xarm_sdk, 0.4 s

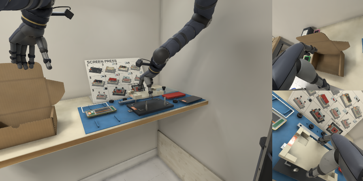R 346 -339 91, 1 -1 -100, 81 -59 2, 89, tips 15 -5 125, 24 98 125, 6 99 125, -10 43 56, -22 42 51. L 595 30 267, 0 0 -100, -100 0 0, 96, tips 15 12 123, 21 -106 124, 4 -106 125, -13 -107 122, -28 -104 102. Camera 82 308 301, 43 -86 -27, -90 -44 -3
right.set_servo_cartesian([345.7, -339.3, 91.3, 179.0, 0.1, 54.1])
right.set_gripper_position(785)
right.move_thumb(15.0, -5.1, 124.6)
right.move_index(23.7, 98.4, 125.2)
right.move_middle(5.9, 98.7, 125.4)
right.move_ring(-9.8, 43.4, 55.6)
right.move_little(-22.0, 41.5, 50.7)
left.set_servo_cartesian([594.8, 30.1, 266.9, 180.0, 0.0, -90.0])
left.set_gripper_position(850)
left.move_thumb(15.0, 12.0, 123.1)
left.move_index(21.1, -105.6, 124.2)
left.move_middle(4.0, -106.2, 125.3)
left.move_ring(-12.6, -106.9, 121.5)
left.move_little(-28.1, -104.4, 102.2)

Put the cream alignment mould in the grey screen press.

right.set_servo_cartesian([331.5, -368.7, 41.3, 179.0, 0.1, 54.1])
right.set_gripper_position(653)
right.move_thumb(15.4, 19.5, 126.3)
right.move_index(22.9, 86.6, 126.7)
right.move_middle(5.8, 87.9, 125.2)
right.move_ring(-9.9, 43.7, 55.4)
right.move_little(-21.6, 41.5, 50.7)
left.set_servo_cartesian([594.7, 30.6, 267.1, 180.0, 0.0, -89.9])
